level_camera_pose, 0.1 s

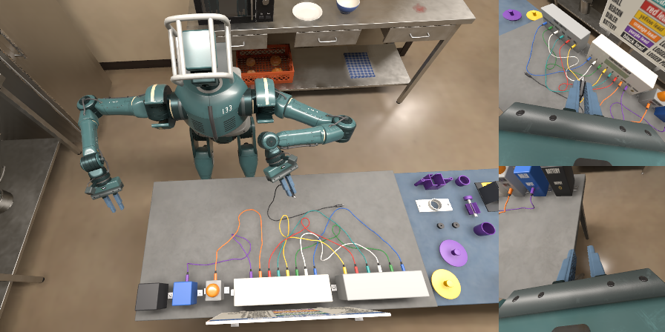R -560 987 312, 22 77 -60, -94 0 -34, 22. L 132 872 333, 41 64 -65, -84 -2 -55, 10. Base. Camera 1159, -2 89 45, 100 2 0
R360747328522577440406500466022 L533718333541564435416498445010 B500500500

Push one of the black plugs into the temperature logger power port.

L520706330527561425406498465000
